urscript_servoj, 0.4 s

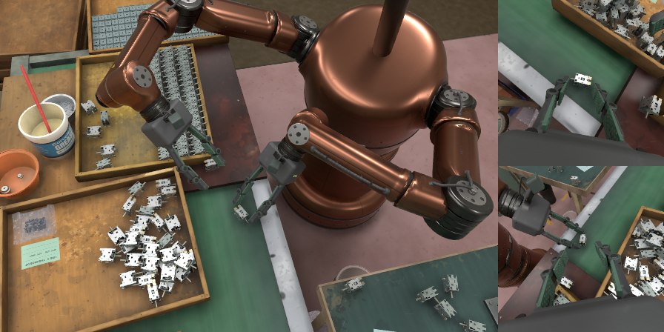R joints -48 136 77 72 -26 80 -76, 698 -201 122, -1 68 -73, 100 3 0, 66. L joints 124 43 -71 104 -110 82 73, 680 -97 14, 60 -21 -77, -33 -94 0, 54. Torso joints 63. Camera 1088 108 944, -47 -24 -85, -52 85 4
servoj([-0.8431, 2.3769, 1.3484, 1.2500, -0.4509, 1.4034, -1.3339]) # right
rq_move(133) # right
servoj([2.1684, 0.7435, -1.2389, 1.8196, -1.9270, 1.4229, 1.2685]) # left
rq_move(155) # left
set_torso([0.063])

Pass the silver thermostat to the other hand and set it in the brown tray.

servoj([2.1690, 0.7437, -1.2378, 1.8185, -1.9244, 1.4244, 1.2668]) # left
rq_move(236) # left
